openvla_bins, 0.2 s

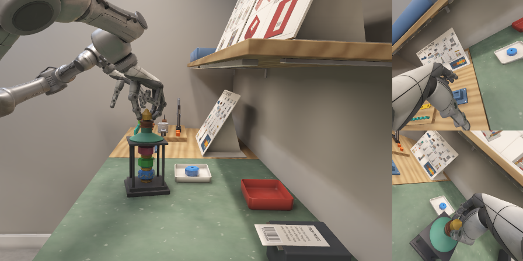R -146 -46 968, -3 98 17, 87 -6 50, 23, tips 15 30 134, 26 69 136, 7 70 135, -11 47 60. L -273 -103 1325, -3 98 18, -92 4 -38, 104, tips 9 10 133, 25 -112 135, 6 -113 135, -11 -113 131. Base. Camera 360, 3 -98 -18

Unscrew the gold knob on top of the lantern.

127 128 127 130 62 115 21 128 128 128 128 128 128 128 128 128 128 128 128 128 128 128 128 128 128 255 128 128 128 128 128 128 128 128 128 128 128 128 128 128 128
